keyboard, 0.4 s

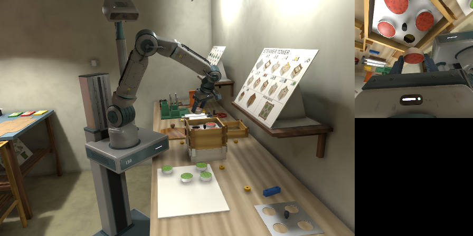R 88 350 1285, -34 87 36, -72 0 -69, 55. Base. Camera 615, -2 29 96, 100 6 0

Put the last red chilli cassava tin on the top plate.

> a8 f52 w25 q4 x10
